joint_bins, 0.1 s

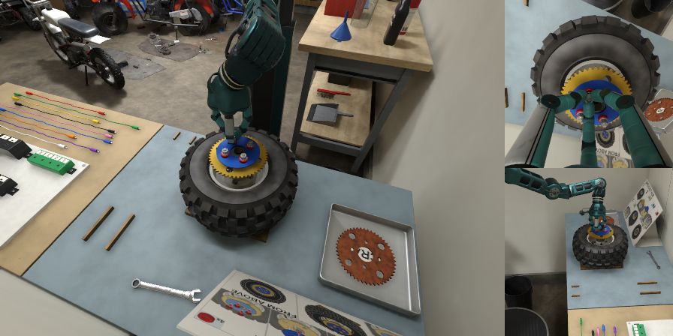R joints -11 50 42 -37 -110 -68, 596 37 221, 0 0 -100, 32 95 0, 7, tips 0 -12 152, 10 6 152, -10 6 151. Torso joints 835. Base. Camera 1009 177 615, -62 -13 -77, -22 98 1

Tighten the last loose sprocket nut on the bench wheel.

129 133 117 132 128 139 10 128 128 128 129 128 129 128 128 128 128 128 128 128
